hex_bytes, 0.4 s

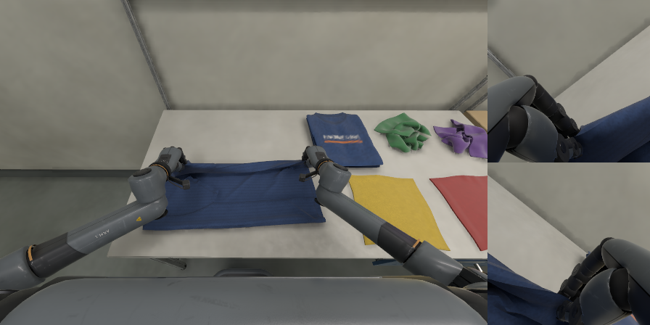R 261 627 449, 0 94 35, 0 -35 94, 0, tips 15 37 124, 24 51 125, 6 53 127, -13 47 121. L -230 562 388, 1 94 34, 0 34 -94, 0, tips 16 -37 124, 24 -51 125, 6 -50 126, -13 -48 121. Base. Head 0 55. Camera 1506, 0 82 57, 100 0 0

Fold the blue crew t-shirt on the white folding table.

7F577C84A7127F7818FFF800800800800800800800800800800800800801A318CE8F87F7800FE9800800800800800800800800800800800800800800800800800
